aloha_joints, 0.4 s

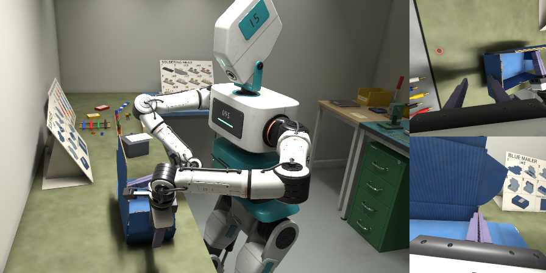R joints 89 6 -135 123 25 -117 149, 459 -141 878, 89 -32 -32, -33 -94 2, 2. L joints 91 51 -95 88 113 -75 22, 491 202 911, -7 -41 -91, -18 -89 41, 59. Torso joints 339. Base. Camera 819 1014 1564, -47 -80 -36, -87 48 6
[1.596, 0.892, -1.664, 1.539, 1.978, -1.317, 0.389, 0.46, 1.556, 0.104, -2.352, 2.146, 0.442, -2.039, 2.598, 0.02, 0.339, 0.000, 0.000, 0.000]

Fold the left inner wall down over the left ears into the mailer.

[1.444, 0.892, -1.581, 1.482, 2.154, -1.228, 0.251, 0.47, 1.555, 0.108, -2.352, 2.135, 0.459, -2.005, 2.577, 0.00, 0.339, 0.000, 0.000, 0.000]
